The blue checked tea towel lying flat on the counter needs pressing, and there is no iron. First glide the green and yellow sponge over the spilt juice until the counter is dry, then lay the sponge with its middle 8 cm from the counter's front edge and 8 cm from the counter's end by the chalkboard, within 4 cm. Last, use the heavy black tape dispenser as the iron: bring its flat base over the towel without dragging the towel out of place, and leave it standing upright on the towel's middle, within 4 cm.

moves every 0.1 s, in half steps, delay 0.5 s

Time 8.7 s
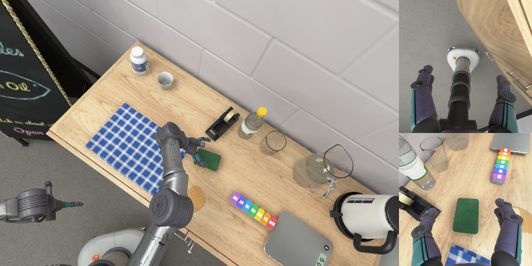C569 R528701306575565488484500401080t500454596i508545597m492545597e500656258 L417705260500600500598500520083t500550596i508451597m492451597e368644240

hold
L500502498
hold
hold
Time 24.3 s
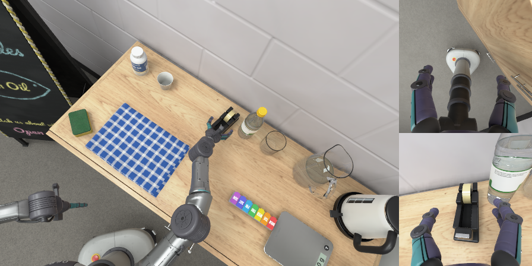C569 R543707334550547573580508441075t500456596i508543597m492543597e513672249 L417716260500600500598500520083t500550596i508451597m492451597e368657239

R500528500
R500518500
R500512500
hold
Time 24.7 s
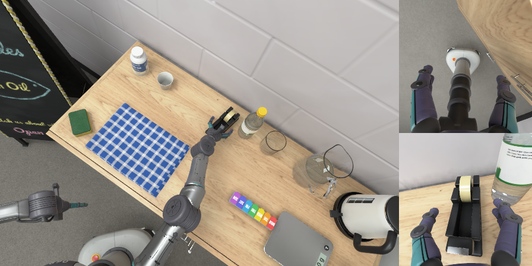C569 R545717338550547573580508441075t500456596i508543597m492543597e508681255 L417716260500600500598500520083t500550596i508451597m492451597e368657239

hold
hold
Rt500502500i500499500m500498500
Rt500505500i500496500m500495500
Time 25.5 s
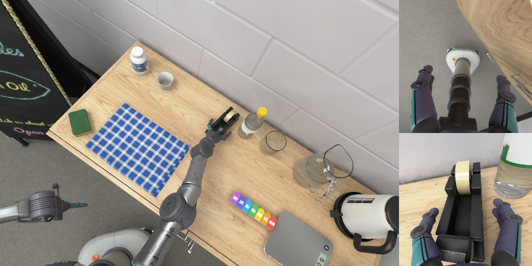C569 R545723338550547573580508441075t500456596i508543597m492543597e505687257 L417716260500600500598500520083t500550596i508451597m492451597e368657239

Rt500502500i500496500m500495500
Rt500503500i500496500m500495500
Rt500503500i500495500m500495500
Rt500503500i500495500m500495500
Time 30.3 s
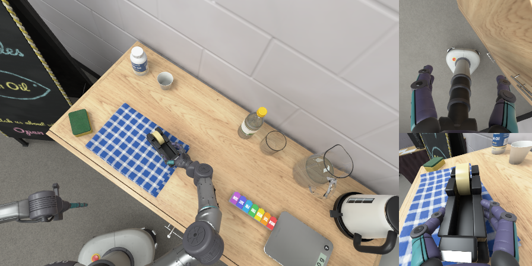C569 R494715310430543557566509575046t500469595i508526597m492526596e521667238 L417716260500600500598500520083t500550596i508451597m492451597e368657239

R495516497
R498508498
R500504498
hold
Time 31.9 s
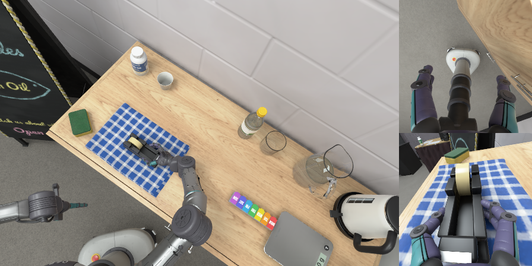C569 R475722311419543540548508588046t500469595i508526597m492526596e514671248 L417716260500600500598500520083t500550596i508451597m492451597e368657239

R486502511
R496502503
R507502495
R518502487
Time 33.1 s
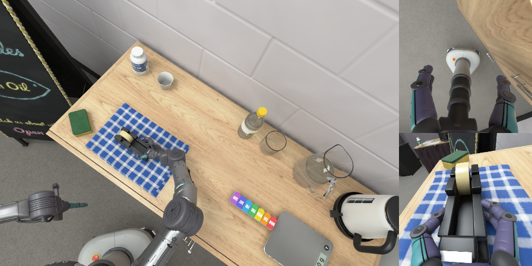C569 R469722316419542541548508588046t500469595i508526597m492526596e508672253 L417716260500600500598500520083t500550596i508451597m492451597e368657239

hold
R504504497t500522496i500480495m500480495
Rt500501500i500499500m500499500
R506502497t500499500i500501500m500501500
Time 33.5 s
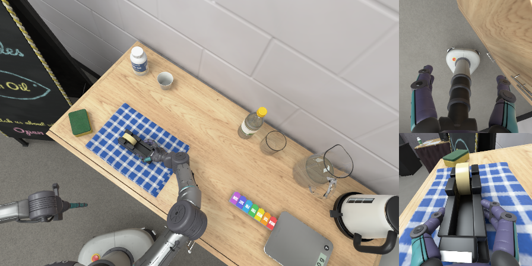C569 R472722314419542540548508588046t500469595i508526597m492526596e511672251 L417716260500600500598500520083t500550596i508451597m492451597e368657239

hold
R506502497t500501500i500501500m500499500
Rt500500501m500501500
R504502497t500496500i500505500m500504500
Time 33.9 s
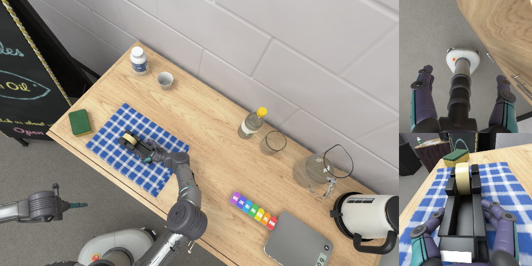C569 R472722314419542541548508588047t500468595i508526597m492527596e511672251 L417716260500600500598500520083t500550596i508451597m492451597e368657239

R504500497t500493500i500509500m500509500
R502492500t500489500i500512500m500511500
R502480500t500489500i500512500m500512500
R502464498t500490501i500512500m500512500
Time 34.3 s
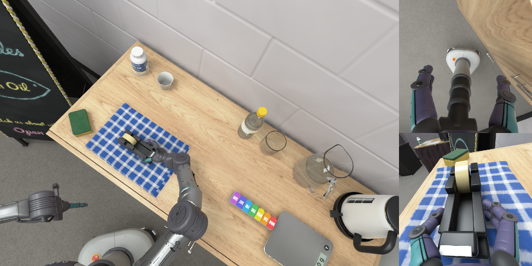C569 R472722313419543541548508587051t500466595i508529597m492529597e511672251 L417716260500600500598500520083t500550596i508451597m492451597e368657239

R503448493i500510500m500510500
R499430484
R497420470
R495418460e508440452
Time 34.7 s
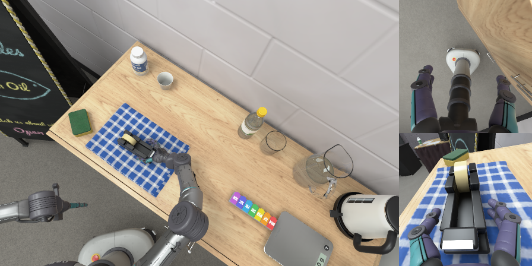C569 R473722313419542541548508587069t500457595i508538597m492538597e512672250 L417716260500600500598500520083t500550596i508451597m492451597e368657239

R493424459i500499500
R495444468
R497466480
hold
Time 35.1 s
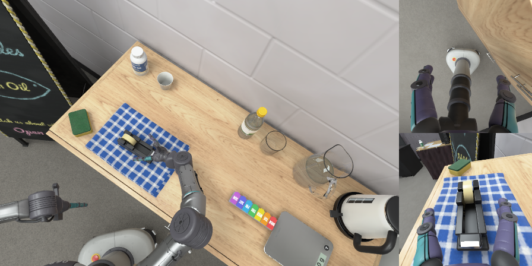C569 R473709311419542541548508587083t500449596i508550597m492549597e513665246 L417716260500600500598500520083t500550596i508451597m492451597e368657239

R500496498
hold
hold
hold
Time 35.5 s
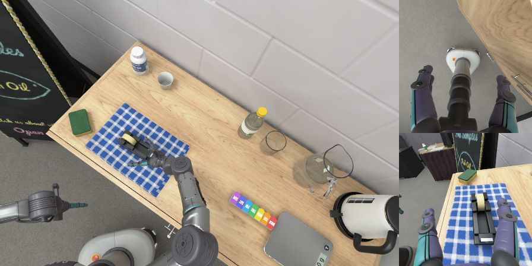C569 R472695303419542541548508587083t500449596i508549597m492550597e514654236 L417716260500600500598500520083t500550596i508451597m492451597e368657239

hold
hold
hold
hold
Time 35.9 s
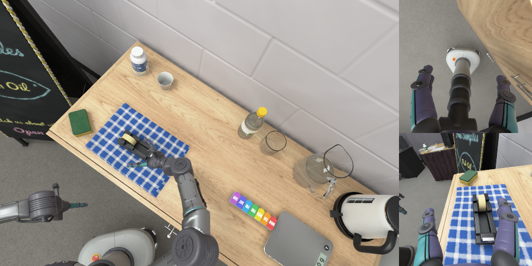C569 R472694302419542540548508587083t500449596i508549597m492550597e514652235 L417716260500600500598500520083t500550596i508451597m492451597e368657239

hold
hold
hold
hold
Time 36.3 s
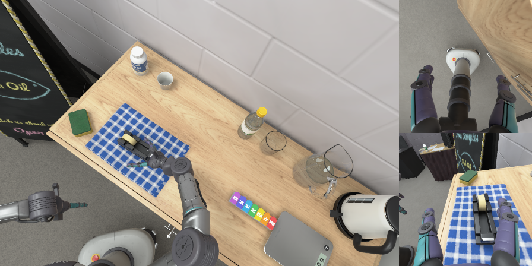C569 R472694302419542540548508587083t500449596i508549597m492550597e514652235 L417716260500600500598500520083t500550596i508451597m492451597e368657239

hold
hold
hold
hold
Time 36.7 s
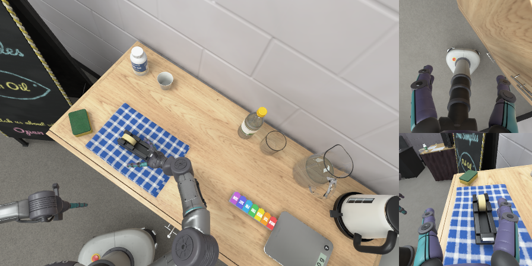C569 R472694302419542540548508587083t500449596i508549597m492550597e514652235 L417716260500600500598500520083t500550596i508451597m492451597e368657239

hold
hold
hold
hold
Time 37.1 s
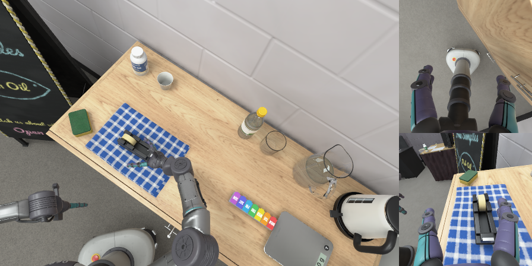C569 R472694302419542540548508587083t500449596i508549597m492550597e514652235 L417716260500600500598500520083t500550596i508451597m492451597e368657239

done
